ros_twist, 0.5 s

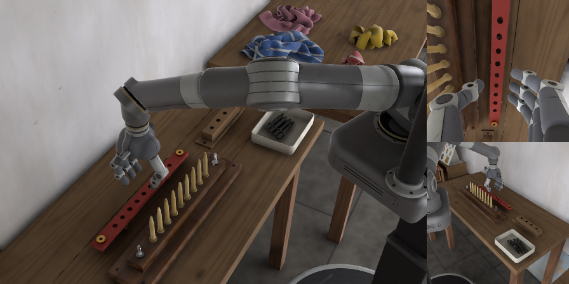R 516 483 924, 3 1 -100, 92 38 3, 53, tips 0 -41 176, 30 35 178, 0 35 178, -30 35 178. Base. Camera -414 982 1965, 58 -47 -66, -62 -78 1

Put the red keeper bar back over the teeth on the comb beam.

twist: {linear: {x: -0.001, y: -0.001, z: -0.065}, angular: {x: 0.00, y: 0.00, z: 0.00}}
gripper: {position: 0.052}
thumb: {thumb_x: 0.000, thumb_y: 0.000, thumb_z: 0.000}
index: {index_x: 0.000, index_y: 0.005, index_z: 0.000}
middle: {middle_x: 0.000, middle_y: 0.005, middle_z: 0.000}
ring: {ring_x: 0.000, ring_y: 0.005, ring_z: 0.000}
cmd_vel: {linear: {x: 0.000, y: 0.000}, angular: {z: 0.000}}
